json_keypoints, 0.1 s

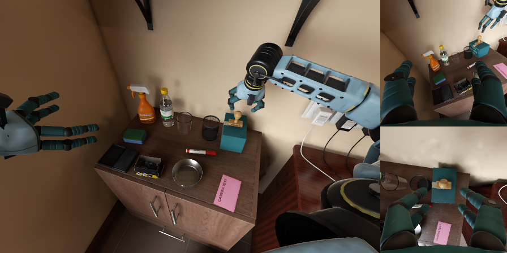R 477 -428 1001, 33 -24 -91, -59 -81 0, 60, tips 19 -38 131, 19 38 131, -19 38 131, -19 -38 131. L 499 87 1126, 55 -75 -37, -83 -49 -26, 112, tips 19 66 131, 19 -66 131, -19 -66 131, -19 66 131. Camera 125 -36 1392, 62 -30 -72, -44 -90 0
{"right": {"points": [437.5, -399.3, 1110.9, 500.6, -395.4, 1001.5, 453.9, -459.7, 1001.1], "thumb": [18.7, -37.7, 131.2], "index": [18.6, 38.0, 131.0], "middle": [-18.6, 37.6, 131.0], "ring": [-18.6, -37.7, 131.1]}, "left": {"points": [432.4, 176.1, 1170.5, 443.8, 54.5, 1108.7, 553.6, 118.6, 1143.2], "thumb": [18.6, 66.1, 131.0], "index": [18.6, -66.2, 131.0], "middle": [-18.6, -66.2, 131.0], "ring": [-18.6, 66.2, 131.0]}}

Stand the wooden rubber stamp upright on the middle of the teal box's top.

{"right": {"points": [435.0, -397.2, 1121.8, 497.4, -393.1, 1012.0, 450.7, -457.3, 1011.8], "thumb": [18.7, -37.9, 131.2], "index": [18.6, 37.9, 130.7], "middle": [-18.6, 37.9, 130.6], "ring": [-18.6, -37.7, 131.0]}, "left": {"points": [432.8, 175.9, 1170.3, 444.2, 54.3, 1108.5, 554.0, 118.4, 1143.1]}}
